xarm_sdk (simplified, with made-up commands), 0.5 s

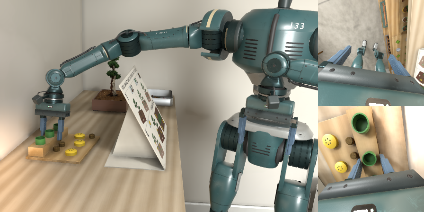R 435 -653 895, 18 7 -98, 41 -91 1, 50. L 360 59 1019, 0 0 -100, 0 -100 0, 110. Base. Camera 1168 193 1317, -84 -47 -26, -50 86 5
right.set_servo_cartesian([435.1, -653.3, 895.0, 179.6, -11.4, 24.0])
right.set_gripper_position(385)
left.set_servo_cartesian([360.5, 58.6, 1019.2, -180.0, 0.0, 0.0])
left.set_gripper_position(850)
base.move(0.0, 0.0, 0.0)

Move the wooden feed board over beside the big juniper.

right.set_servo_cartesian([434.3, -653.1, 905.5, 179.6, -11.3, 24.0])
right.set_gripper_position(308)
